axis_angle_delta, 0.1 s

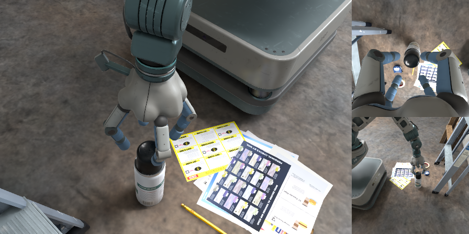R 602 135 246, 9 3 -100, -85 52 -6, 75, tips 0 -47 158, 47 0 157, 0 47 157, -47 0 157. Camera 846 368 741, -50 -37 -79, -65 75 7

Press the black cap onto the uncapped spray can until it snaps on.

position: -0.8 -0.2 2.2; rotation: 0.24 -0.97 0.00 9.0; thumb: 0.0 0.0 0.0; index: 0.0 0.0 0.0; middle: 0.0 0.0 0.0; ring: 0.0 0.0 0.0
